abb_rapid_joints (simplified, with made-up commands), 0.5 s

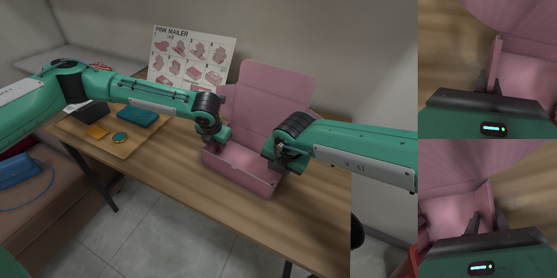R joints 111 31 -126 102 -94 54 -106, 642 -157 48, 30 3 -95, -4 -100 -5, 36. L joints 86 25 -96 94 67 -75 70, 655 60 21, 33 -2 -94, -5 -100 0, 10. Torso joints 517. Base. Camera 229 -169 523, 61 38 -70, 53 -85 0
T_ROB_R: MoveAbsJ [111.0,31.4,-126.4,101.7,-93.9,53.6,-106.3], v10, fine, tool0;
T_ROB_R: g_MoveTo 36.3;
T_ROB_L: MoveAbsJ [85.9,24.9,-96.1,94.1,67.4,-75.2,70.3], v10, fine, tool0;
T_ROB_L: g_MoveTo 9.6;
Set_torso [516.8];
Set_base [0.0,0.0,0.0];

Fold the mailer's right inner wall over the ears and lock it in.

T_ROB_R: MoveAbsJ [110.1,32.0,-126.0,102.5,-98.4,53.7,-103.5], v20, fine, tool0;
T_ROB_R: g_MoveTo 30.8;
T_ROB_L: MoveAbsJ [84.6,24.8,-97.1,94.0,64.9,-73.4,71.4], v20, fine, tool0;
T_ROB_L: g_MoveTo 7.7;
Set_torso [515.5];
